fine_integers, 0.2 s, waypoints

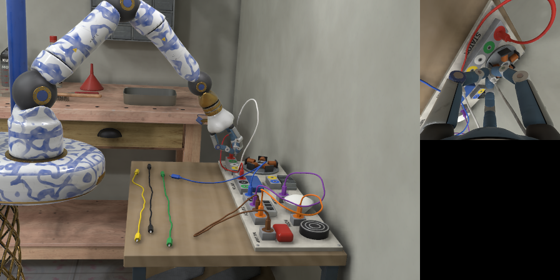R 572 339 86, 46 25 -85, 78 35 52, 6, tips 0 -10 144, 10 5 145, -11 6 146. Base. Camera 665 -1264 562, -10 96 -27, 99 13 6
57192,33923,8578,15040,23478,6891,612,0,-981,14398,1022,510,14511,-1057,557,14585,0,0,0

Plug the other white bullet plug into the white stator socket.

57130,33880,7153,15007,23459,6981,972,0,675,13339,-1360,-715,12815,1435,-852,12787,-12,-7,-3
